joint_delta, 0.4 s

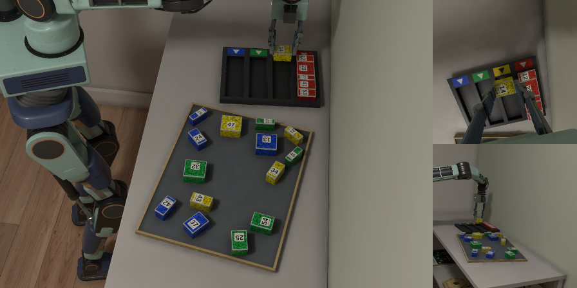R joints -144 -73 -114 71 -65 75 -45, 645 -49 81, 0 0 -100, 95 -30 0, 49. Torso joints 424. Base. Camera 113 -1249 1288, 17 59 -79, 97 -25 2

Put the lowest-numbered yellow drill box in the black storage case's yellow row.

R495483490498489484504494 B500500500
